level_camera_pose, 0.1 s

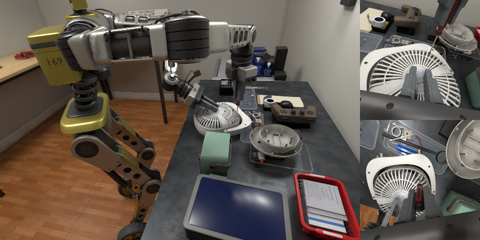R 183 358 643, 1 100 0, 38 0 -92, 14. L 106 427 688, 83 51 -23, -27 0 -96, 15. Base. Camera 1271, -5 57 82, 100 8 0
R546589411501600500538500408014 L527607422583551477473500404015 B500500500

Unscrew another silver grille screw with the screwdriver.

R546589411500600500511500401000 L526609422582553477473500404015
